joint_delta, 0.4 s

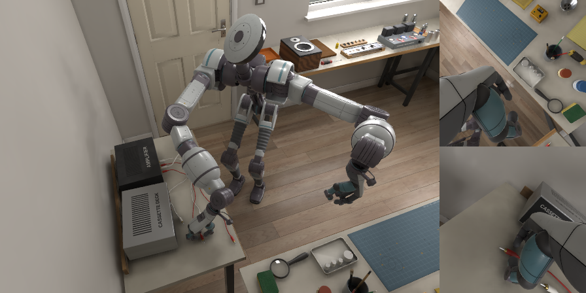R joints 124 1 -115 65 66 -83 117, 890 87 4, 1 -2 -100, 69 -73 2, 12, tips 24 35 133, 26 81 135, 8 54 93. L joints 122 74 -66 83 95 -110 134, 707 577 331, 34 -61 -72, 41 -59 70, 16, tips 24 -33 133, 25 -84 135, 8 -54 93. Torso joints 346. Base. Camera 1464 499 1277, -64 -32 -70, -42 91 -4

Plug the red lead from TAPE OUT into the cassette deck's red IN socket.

R496499499498497502501501t500500500i500499500m500500500 L500500500500500500500501t500500500i500499500m500500500 B500500500
